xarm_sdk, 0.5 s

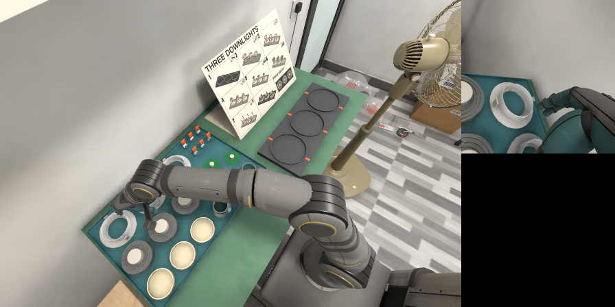R 558 225 117, -1 0 -100, 82 57 -1, 81, tips 13 -10 103, 20 89 104, 5 90 105. Base. Camera 234 185 688, 34 -38 -86, -80 -60 -5
arm.set_servo_cartesian([558.2, 224.9, 117.4, -179.6, -0.3, 124.9])
arm.set_gripper_position(850)
arm.move_thumb(12.6, -10.4, 103.3)
arm.move_index(19.9, 88.9, 104.3)
arm.move_middle(5.3, 89.6, 105.3)
base.move(0.0, 0.0, 0.0)

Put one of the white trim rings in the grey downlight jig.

arm.set_servo_cartesian([609.1, 301.4, 82.7, -179.9, 0.0, 125.8])
arm.move_thumb(12.6, -10.3, 103.3)
base.move(0.2, -0.1, 0.0)
